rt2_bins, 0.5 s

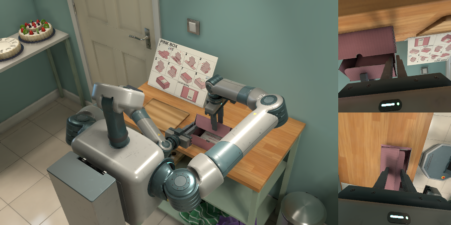R 642 -25 150, 12 -1 -99, -99 0 -12, 42. L 619 93 100, 98 1 -18, -1 100 -1, 13. Base. Camera -467 -660 1301, 59 49 -64, 61 -79 -5

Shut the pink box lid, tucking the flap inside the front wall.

0 128 128 128 129 128 128 164 111 129 131 128 129 129 229 128 128 128
